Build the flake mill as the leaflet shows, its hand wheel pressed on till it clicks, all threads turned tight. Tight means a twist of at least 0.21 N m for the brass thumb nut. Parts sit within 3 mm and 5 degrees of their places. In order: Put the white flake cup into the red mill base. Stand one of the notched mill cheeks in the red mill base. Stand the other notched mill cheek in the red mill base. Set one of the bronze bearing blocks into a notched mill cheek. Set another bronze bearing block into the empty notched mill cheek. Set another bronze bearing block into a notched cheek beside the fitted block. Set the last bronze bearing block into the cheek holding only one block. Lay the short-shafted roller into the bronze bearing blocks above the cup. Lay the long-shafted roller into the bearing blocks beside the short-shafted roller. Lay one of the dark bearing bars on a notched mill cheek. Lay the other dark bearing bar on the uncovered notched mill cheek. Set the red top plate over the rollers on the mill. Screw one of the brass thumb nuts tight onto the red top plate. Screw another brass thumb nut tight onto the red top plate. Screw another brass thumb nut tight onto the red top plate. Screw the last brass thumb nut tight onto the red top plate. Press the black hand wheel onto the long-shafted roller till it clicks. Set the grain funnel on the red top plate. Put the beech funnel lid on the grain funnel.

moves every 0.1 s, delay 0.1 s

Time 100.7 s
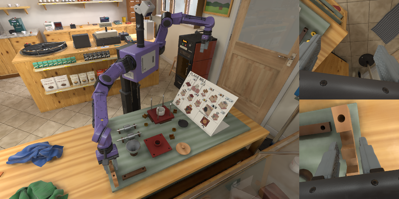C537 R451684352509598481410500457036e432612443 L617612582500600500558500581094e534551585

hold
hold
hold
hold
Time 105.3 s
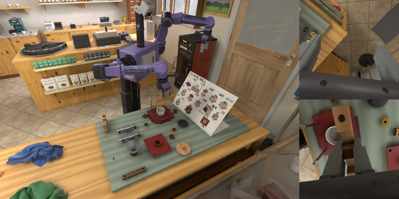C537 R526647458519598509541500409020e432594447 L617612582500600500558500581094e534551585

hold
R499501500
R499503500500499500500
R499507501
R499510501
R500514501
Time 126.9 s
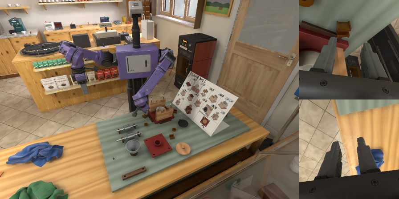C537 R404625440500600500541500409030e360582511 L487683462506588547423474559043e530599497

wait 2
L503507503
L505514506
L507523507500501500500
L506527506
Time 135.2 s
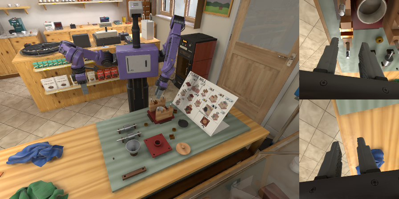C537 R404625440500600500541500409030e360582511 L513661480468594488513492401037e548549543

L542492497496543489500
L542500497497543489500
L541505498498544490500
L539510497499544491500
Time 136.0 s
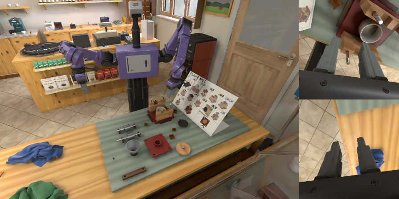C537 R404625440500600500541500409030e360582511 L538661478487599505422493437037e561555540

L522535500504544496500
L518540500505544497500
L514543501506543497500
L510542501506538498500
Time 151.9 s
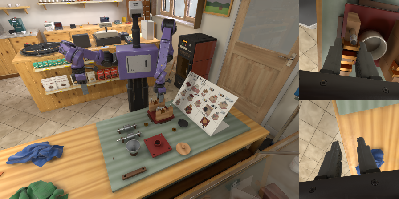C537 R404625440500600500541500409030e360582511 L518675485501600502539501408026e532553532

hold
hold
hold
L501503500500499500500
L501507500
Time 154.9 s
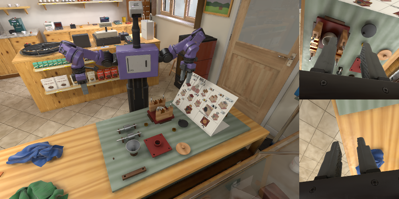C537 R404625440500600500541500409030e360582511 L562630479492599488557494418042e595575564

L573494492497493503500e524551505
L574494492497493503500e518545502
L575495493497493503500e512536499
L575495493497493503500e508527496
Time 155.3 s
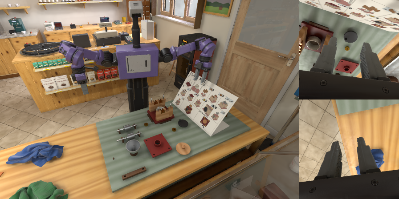C537 R404625440500600500541500409030e360582511 L585628476489598483563494423042e603592566

L574494493497493503500e504515494
L574494493498493503500e500503491
L574494493498493503500e498496486
L574494493497493503500e496490482
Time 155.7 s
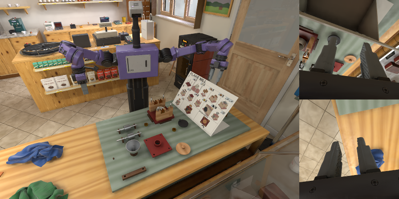C537 R404625440500600500541500409030e360582511 L609625474486597479569495428042e605598565

L572496493497493503500e494487477
L566509493497493503500e494491475
L558525494497494503500
L544545495497494502500
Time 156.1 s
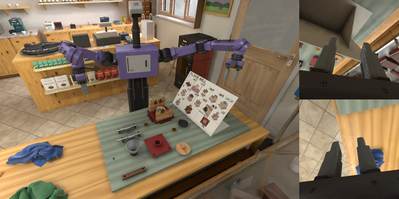C537 R404625440500600500541500409030e360582511 L632625471483595475574496433042e604595558

L532559496497494502500
L521569498497494503500
L514573499497494503500
L509574499498494503500
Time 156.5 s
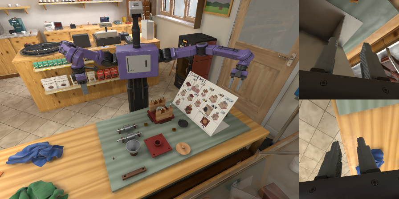C537 R404625440500600500541500409030e360582511 L642644470481594471578497438042e604599554

L506574499498495503500
L503574499498495503500
L503573500498495503500
L502565501498496502500
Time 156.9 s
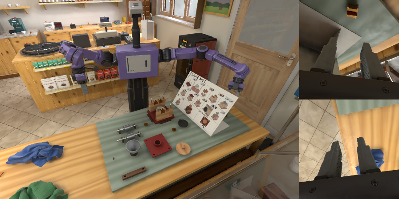C537 R404625440500600500541500409030e360582511 L644667469479592468582499443042e605606554

L501553501498497502500
L500534500499498501500
L500517500
hold
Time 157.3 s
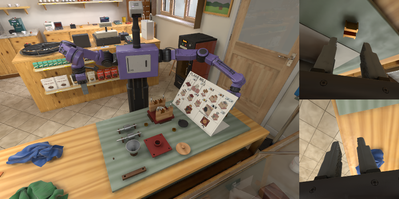C537 R404625440500600500541500409030e360582511 L644684469478591466584500446042e606611551

hold
hold
hold
L498507497
L496515493
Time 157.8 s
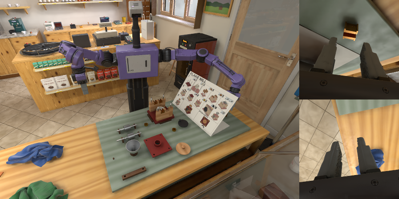C537 R404625440500600500541500409030e360582511 L644684469478591466584500446042e605611551

L495523492
L496527493
L498527496
L499523498
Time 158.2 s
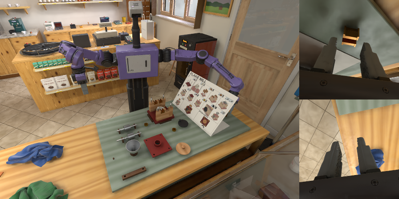C537 R404625440500600500541500409030e360582511 L643691467478591466584500446042e605613547

L500516499
L500509500
hold
hold
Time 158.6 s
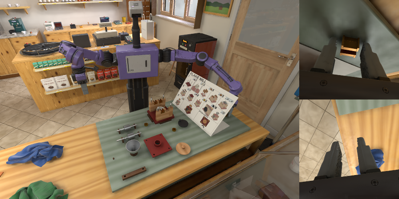C537 R404625440500600500541500409030e360582511 L643697467478591466584500446042e604616545

hold
L500500500500501500460
L500500500500501500460
L500500500500500500474
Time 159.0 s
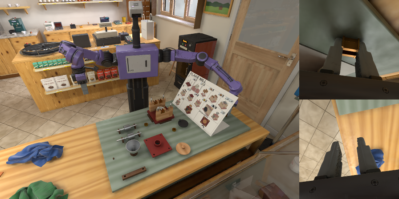C537 R404625440500600500541500409030e360582511 L643697467478591466584500445026e604616545

hold
L500498500
L500487500500501500500
L500472500500501499500
L499453500499502499500e505484518
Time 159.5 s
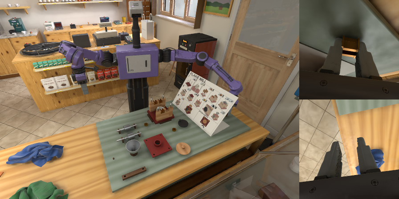C537 R404625440500600500541500409030e360582511 L643695467478591466584500445026e604616545

L499440501499503498500e505482522
L498432501499504498500
L498429501500505498500
L498428500500505498500
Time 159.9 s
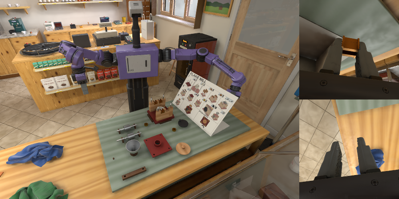C537 R404625440500600500541500409030e360582511 L643676467479592466582498443026e605610551

L497428499500506498500
L496429499500506498500
L495429500500506498500
L494429500500506497500
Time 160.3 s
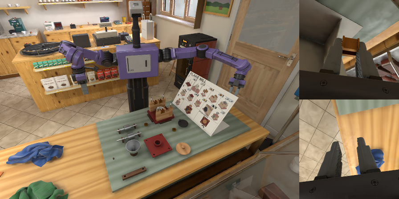C537 R404625440500600500541500409030e360582511 L642653467479592467578496438026e605604554

L492428500500506497500
L488429499500506497500
L482432499500506498500
L470446498500507498500e494484502
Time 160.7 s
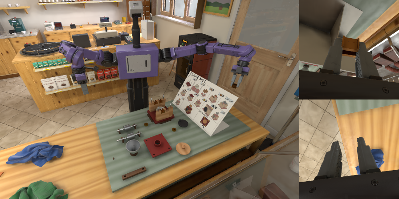C537 R404625440500600500541500409030e360582511 L639630467480593468574493433026e603596552

L457464497500507497500
L445488496500507497500
L438505496500507497500
L434517496500507498500
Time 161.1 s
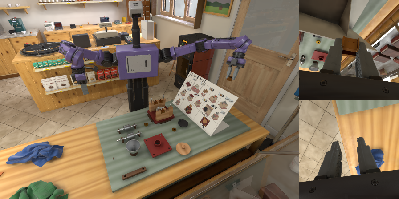C537 R404625440500600500541500409030e360582511 L625619466481593470568490427026e602592555

L432522495499507498500
L432523495499507499500
L432523495500507498500
L432523496500507498500e502506501
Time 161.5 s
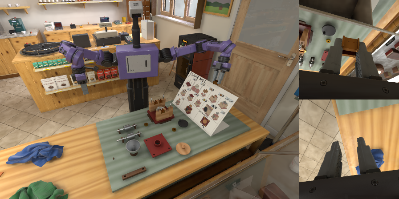C537 R404625440500600500541500409030e360582511 L604626464482594470562488423026e604595561

L432523496500506498500
L432523496500506499500
L432522496500506499500
L432522496500507498500
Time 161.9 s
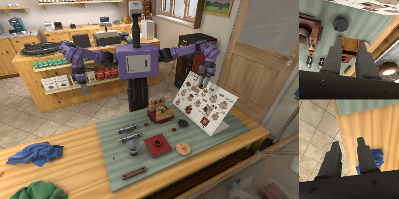C537 R404625440500600500541500409030e360582511 L582633463482594472556486419026e604596561

L431523496499507498500
L432523495499507498500
L432523495500506499500e488484473
L432523495500506499500e485483468
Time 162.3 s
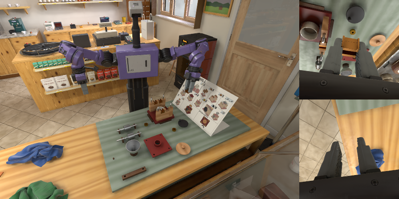C537 R404625440500600500541500409030e360582511 L560640462483595472550484415026e602591555

L433525496500505499500e482483465
L437531496499505499500e480485463
L444539497500505499500e480490462
L457549498500505499500e484500465
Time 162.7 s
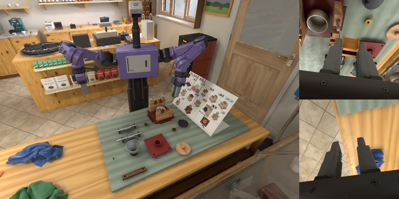C537 R404625440500600500541500409030e360582511 L539649461484595474544483412026e596585545

L471555498500505499500
L485551499
L494540500
L499524501
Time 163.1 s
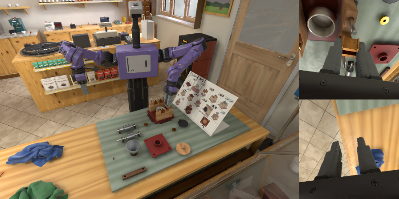C537 R404625440500600500541500409030e360582511 L529665460484595475540483410026e591586534

hold
hold
hold
hold
L500503500
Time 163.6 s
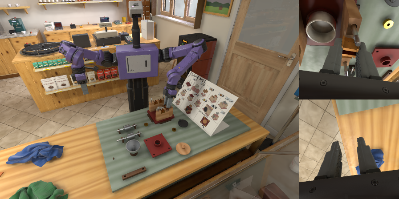C537 R404625440500600500541500409030e360582511 L529669460483595474540483410026e591587532

L500506500
L500506499
L499504498
L499501496
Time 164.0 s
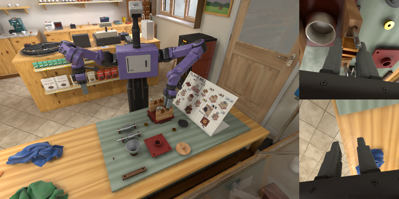C537 R404625440500600500541500409030e360582511 L529671460483595475540483410026e591588532

L499500496500500501500
L500501497502500505500
L500502498503499509500
L501503498505499512500
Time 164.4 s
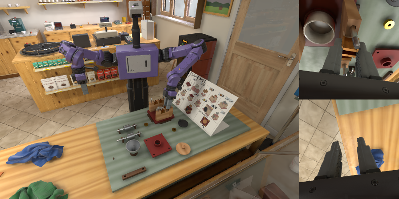C537 R404625440500600500541500409030e360582511 L528671459482595475540484410026e591588531

L502505499505499513500
L502506499505500513500
L502508500503500511500
L501506500502500507500
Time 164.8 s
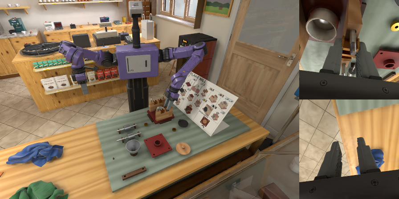C537 R404625440500600500541500409030e360582511 L529673459469593481541496409026e594594532

hold
hold
hold
R509509499500506500528 L500504501
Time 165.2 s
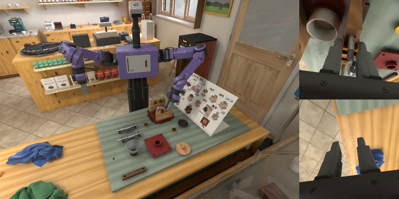C537 R404625440500600500541500409030e360582511 L529674459463591483542500409026e595596533

R520518497500512500500 L500507501500501500500
R533531496500522500500 L500509501
R542539494500530500500 L501507500
R546545494500536500500
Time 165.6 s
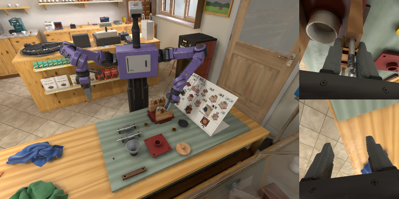C537 R410632439500600500526501404058e362583508 L529676459463591483541500409026e595597532

R548546494499540500500 L501501501500500500511
R548546494499541500500
R548545494499542500500 L501499500
R547545494499543499500 L501486500e502498504
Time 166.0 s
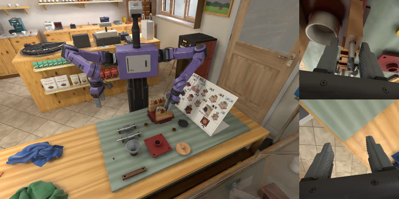C537 R425646437499600500483500402058e368585499 L529677459463591483541500409037e595597532

R547544494499543499500 L503471500500500499500e502493508
R547545494499543499500 L513455504502500496500e504487515
R548546495499542499500 L526447508503500493500
R549546494499540499500 L541446511505500490500
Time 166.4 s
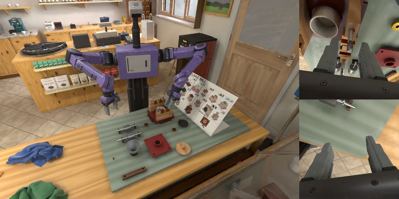C537 R441661435499600500439500421058e377589489 L531668460465592484541500409037e596596535

R548546494500538499500 L552449513506500489500
R543540495500531499500 L558452515506500488500
R534533496500524499500 L560453515507500487500
R522520497499515499500 L560454516507500486500e502489520
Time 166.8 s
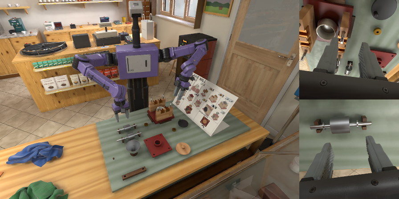C537 R456676433499600501413500452058e390596481 L548651464476597489541499409037e598590543

L560454516507500486500
L560454516506500487500
L559455516506500487500
R500500500 L552460514505500489500
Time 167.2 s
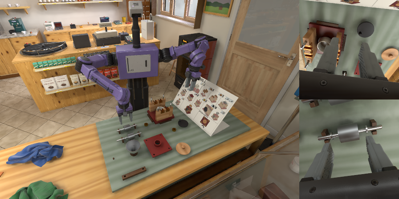C537 R460679432500600500408500460058e394599478 L567636468491599495541499409037e599587550

L543468511504500492500
L528479507503500495500
hold
hold
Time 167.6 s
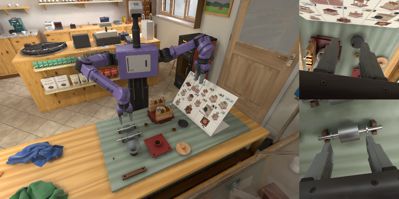C537 R460679432500600500408500460058e394599478 L580626472499600499541500409037e598583553

hold
hold
R500512499500499501500 L500500500
R501524499
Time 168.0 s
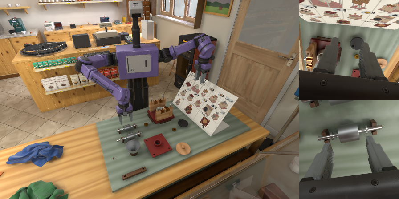C537 R460679432500600500408500460058e394599478 L581625472500600500541500409037e598583553

R501534499
R500534499
R500525499
R500514500
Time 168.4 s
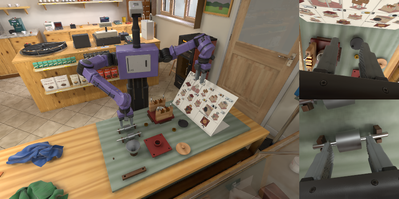C537 R460689432499600500409499459058e396603477 L581626472500600500541500409037e598583553

hold
R500502501500500500460
R500502501500500500460
R500503500500500500460
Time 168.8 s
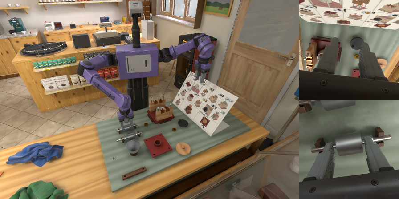C537 R460691432499600500409499459041e397605476 L581625472500600500541500409037e598583553

R500502500500500500490
R500500500500500500490
R500488500500499500490
R501473501500496500500
R506452504500489500500
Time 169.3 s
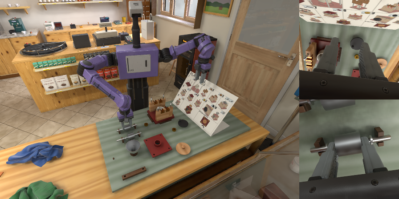C537 R460690432499600500409499459042e396604476 L581626472500600500541500409037e598583553

R513439509500481500500
R524435516500474500500
R534439522500469500500
R544449528500466500500
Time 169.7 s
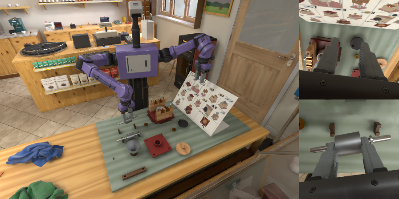C537 R464672434500600500419500441042e396596478 L581625472500600500541500409037e598583553

R549458532500464500500
R554468536500463500500
R556474537500463500500
R559479539500463500500
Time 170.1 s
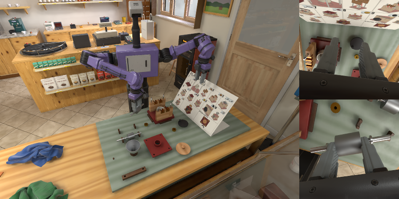C537 R480659444499600500450499414042e404588480 L581626472500600500541500409037e598583553

R560483539500463500500
R560488539500463500500
R560492539500463499500
R560498540500465499500
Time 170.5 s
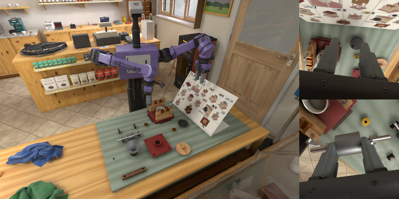C537 R500654457499600499490499401042e419586480 L581626472500600500541500409037e598583553

R558506539500467499500
R551520534500470500500
R542533527500473500500
R527537517500481500500
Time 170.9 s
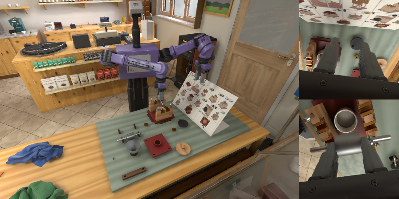C537 R519657469499600499527500404042e436588483 L581625472500600500541500409037e598583553

R513532509500489499500
R503520502500495499500
hold
hold
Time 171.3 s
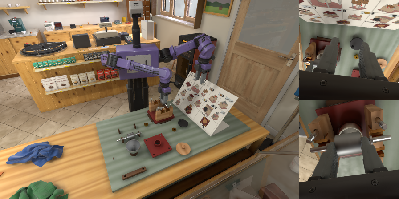C537 R524668472500600499540500409042e443594483 L581626472500600500541500409037e598583553

hold
hold
R500501501
R500503501
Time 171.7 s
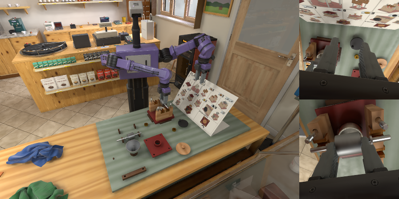C537 R524668472500600500541500409042e443595483 L581626472500600500541500409037e598583553

R500507501
R500509501
R500511500
R500511500
